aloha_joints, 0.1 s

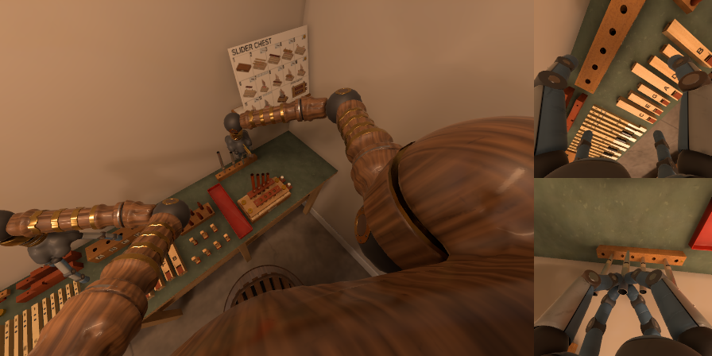R joints 37 79 -108 92 58 -69 6, 785 -187 962, 30 -10 -95, 51 86 7, 12, tips 0 -14 178, 16 0 178, 0 17 178, -16 0 178. L joints -22 50 84 107 -52 -105 12, 536 542 980, 0 0 -100, 0 -100 0, 195, tips 0 110 179, 110 0 179, 0 -110 179, -110 0 179. Torso joints 484. Base. Head -25 56. Camera 103 -30 1716, 50 -24 -83, -42 -91 0
[-0.376, 0.878, 1.468, 1.875, -0.915, -1.841, 0.201, 1.00, 0.000, 0.110, 0.179, 0.110, 0.000, 0.179, 0.000, -0.110, 0.179, -0.110, 0.000, 0.179, 0.641, 1.385, -1.889, 1.599, 1.020, -1.204, 0.111, 0.06, 0.000, -0.014, 0.178, 0.016, 0.000, 0.178, 0.000, 0.017, 0.178, -0.016, 0.000, 0.178, 0.484, 0.000, 0.000, 0.000, -0.438, 0.980]

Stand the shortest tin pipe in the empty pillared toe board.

[-0.376, 0.879, 1.468, 1.876, -0.916, -1.841, 0.201, 1.00, 0.000, 0.110, 0.179, 0.110, 0.000, 0.179, 0.000, -0.110, 0.179, -0.110, 0.000, 0.179, 0.723, 1.401, -1.911, 1.750, 0.996, -1.235, 0.174, 0.00, 0.000, -0.008, 0.174, 0.005, 0.000, 0.172, 0.000, 0.007, 0.172, -0.005, 0.000, 0.172, 0.483, 0.000, 0.000, 0.000, -0.435, 0.980]
